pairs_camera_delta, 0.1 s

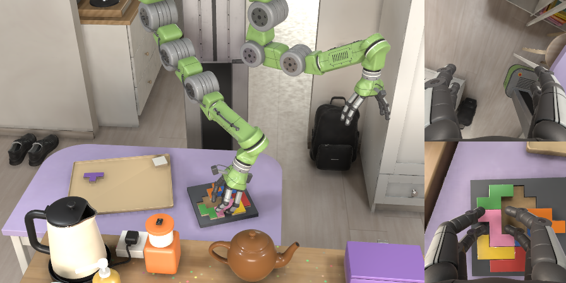R 30 205 1774, -38 82 43, -26 -54 80, 32, tips 18 -24 147, 18 24 147, -18 24 146, -18 -23 146. L 530 -85 1878, 2 86 51, -97 13 -19, 126, tips 18 74 147, 18 -74 147, -18 -74 147, -18 74 147. Base. Camera 1219, -3 -82 -57

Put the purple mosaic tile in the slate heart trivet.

R: position x=+0 y=-4 z=-2 grip=+1 thumb thumb_x=+0 thumb_y=+0 thumb_z=+0 index index_x=+0 index_y=+0 index_z=+0 middle middle_x=+0 middle_y=+0 middle_z=+0 ring ring_x=+0 ring_y=+0 ring_z=+0 | L: position x=+0 y=+0 z=+0 rotation rx=-0.1 ry=+0.0 rz=+0.0 | base forward=+0 left=+0 turn_left=+0.0
